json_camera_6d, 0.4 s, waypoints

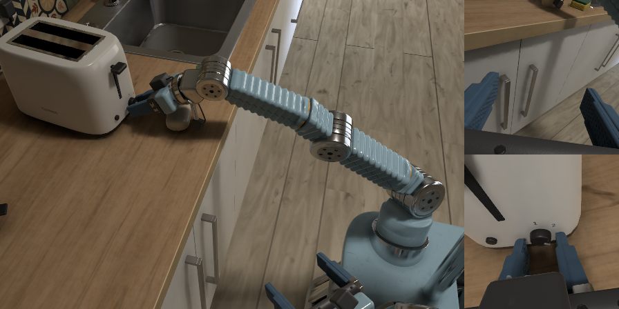R -222 -117 1001, -83 19 52, 29 -65 70, 33. L 109 203 696, -48 -39 79, 86 -39 33, 94. Camera 1597, 1 -68 -73
{"right": {"position": [-0.222, -0.117, 1.001], "rotation": [-0.472, -0.738, -0.482, 0.292, -0.647, 0.705], "gripper": 0.033}, "left": {"position": [0.109, 0.203, 0.696], "rotation": [-0.177, -0.836, -0.519, 0.859, -0.389, 0.334], "gripper": 0.094}}

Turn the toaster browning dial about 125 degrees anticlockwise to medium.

{"right": {"position": [-0.195, -0.123, 0.983], "rotation": [-0.478, -0.736, -0.480, 0.293, -0.649, 0.702], "gripper": 0.039}, "left": {"position": [0.109, 0.203, 0.696], "rotation": [-0.176, -0.837, -0.519, 0.859, -0.388, 0.335], "gripper": 0.094}}
